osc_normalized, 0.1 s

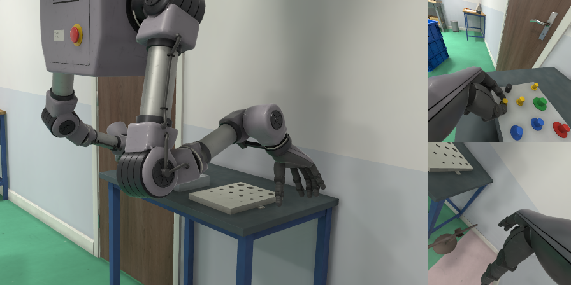R 335 -329 158, 1 -19 -98, 100 8 -1, 96, tips 15 -12 123, 26 105 124, 5 106 125, -16 106 122, -40 102 103. L 500 573 50, 67 -14 -73, -4 -99 15, 2, tips 14 -34 124, 21 -57 126, 5 -44 67, -12 -41 59, -27 -39 54. Base. Camera -593 -1024 500, 68 71 -18, 73 -68 3

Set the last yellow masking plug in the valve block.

[0.000, 0.000, 0.000, 0.000, 0.000, 0.000, -1.00, 0.000, 0.000, 0.000, 0.000, 0.000, 0.000, 0.000, 0.000, 0.000, 0.000, 0.000, 0.000, 0.000, 0.000, 0.000, -0.001, 0.001, 0.002, 0.000, 0.000, 0.000, 0.96, -0.003, 0.007, 0.001, 0.000, 0.000, 0.000, 0.000, 0.000, 0.000, 0.000, 0.000, 0.000, 0.000, 0.000, 0.000, 0.000, 0.000, 0.000]
